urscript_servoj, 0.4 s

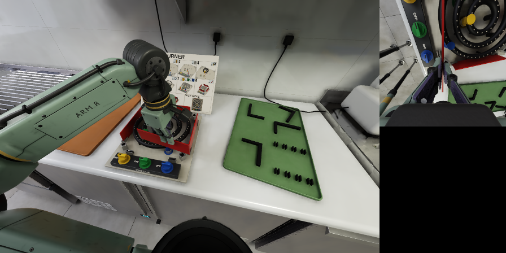R joints -97 104 57 127 -119 -99 -118, 527 146 150, 12 -3 -99, 97 -18 13, 3. Torso joints 615. Base. Head 11 43. Camera 237 16 488, 72 14 -68, 20 -98 0
servoj([-1.6914, 1.8163, 0.9968, 2.2213, -2.0784, -1.7323, -2.0544])
rq_move(248)
set_torso([0.615])
set_base([0.000, 0.000, 0.0000])
set_head([0.1984, 0.7501])

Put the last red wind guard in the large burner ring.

servoj([-1.8047, 1.7513, 1.0860, 2.2328, -1.9531, -1.7038, -2.0799])
rq_move(255)
set_head([0.1955, 0.7501])
